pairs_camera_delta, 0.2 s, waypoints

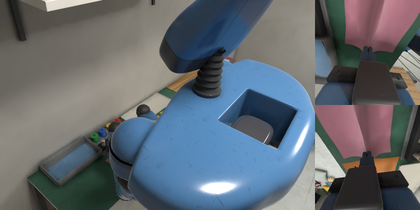R -91 210 1467, -7 79 61, -79 -42 46, 2. L -220 296 1338, -7 80 60, 79 42 -46, 3. Base. Camera 1113, 7 -80 -60

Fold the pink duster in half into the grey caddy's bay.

R: position x=-1 y=-16 z=-12 rotation rx=+1.0 ry=-1.0 rz=+1.5 grip=-2 | L: position x=-2 y=-15 z=-11 rotation rx=+1.2 ry=-0.7 rz=+1.1 grip=+3 | base forward=+0 left=+0 turn_left=+0.0
